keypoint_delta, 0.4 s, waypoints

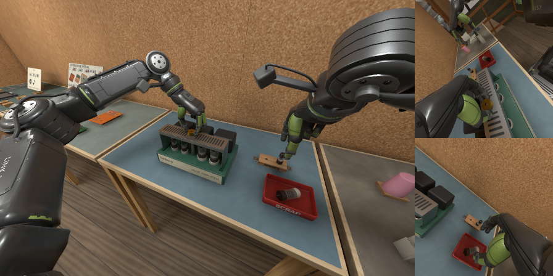R 199 218 262, 0 100 -1, 41 1 91, 53, tips 15 13 124, 24 80 125, 7 81 125, -10 41 66, -21 39 59. L -51 270 404, -1 100 1, -95 -1 30, 20, tips 14 -23 124, 24 -58 125, 6 -58 125, -10 -43 56, -22 -42 51. Camera 446, 0 60 80, 100 0 0

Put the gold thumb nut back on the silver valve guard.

R499500500500500496503500504t500500500i500500500m500501500r500500500l500501499 L497502500518500502486500498t503481495i498510497m499509496r500500500l500500500
